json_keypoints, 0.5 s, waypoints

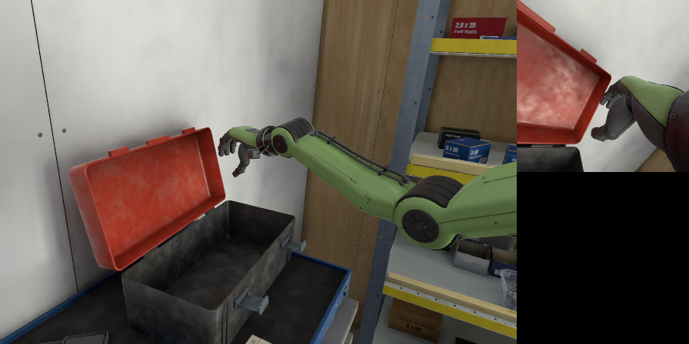R 795 -379 227, 54 -17 -83, 78 -27 56, 52, tips 15 14 124, 21 80 126, 4 80 125, -12 81 122. Camera 304 267 489, 50 -80 -33, -84 -55 4
{"arm": {"points": [730.7, -358.7, 326.2, 767.0, -369.4, 206.8, 823.1, -388.5, 247.1], "thumb": [15.0, 13.5, 124.4], "index": [21.0, 80.1, 125.6], "middle": [4.1, 80.2, 124.9], "ring": [-12.4, 81.2, 121.7]}}

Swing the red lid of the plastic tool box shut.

{"arm": {"points": [765.9, -256.4, 374.7, 804.3, -265.1, 255.8, 862.6, -273.4, 296.8], "thumb": [15.2, 13.2, 124.4], "index": [21.0, 80.3, 125.6], "middle": [4.0, 80.0, 124.8], "ring": [-12.5, 81.1, 121.7]}}
